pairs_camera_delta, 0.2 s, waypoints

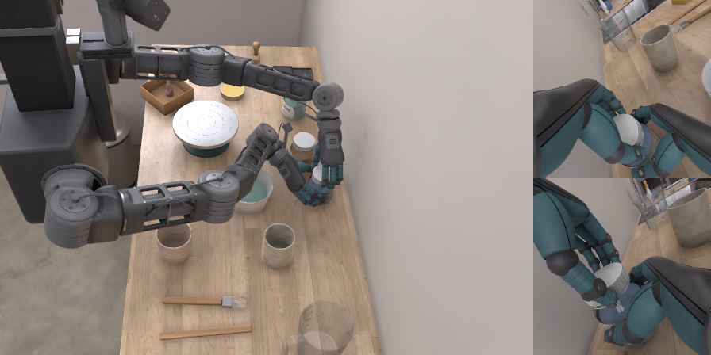R 162 25 1564, 86 33 39, -1 77 -64, 65, tips 16 8 124, 22 87 125, 4 89 125, -12 90 122. L 155 -9 1515, -8 64 77, -20 -76 61, 57, tips 25 -10 124, 22 -82 126, 4 -84 126, -13 -79 122. Base. Camera 1249, 7 -64 -77

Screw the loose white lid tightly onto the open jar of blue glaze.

R: position x=+0 y=+1 z=+1 rotation rx=+0.4 ry=-0.5 rz=-0.6 grip=-15 thumb thumb_x=+0 thumb_y=+48 thumb_z=-13 index index_x=-1 index_y=-28 index_z=-4 middle middle_x=+0 middle_y=-16 middle_z=-2 ring ring_x=+0 ring_y=-8 ring_z=+0 | L: position x=+0 y=+1 z=+0 rotation rx=-0.2 ry=+0.3 rz=+0.4 grip=+21 thumb thumb_x=-8 thumb_y=+13 thumb_z=+0 index index_x=+0 index_y=-11 index_z=+0 middle middle_x=+0 middle_y=-10 middle_z=+0 ring ring_x=+0 ring_y=-14 ring_z=+0 | base forward=+0 left=+0 turn_left=+0.0
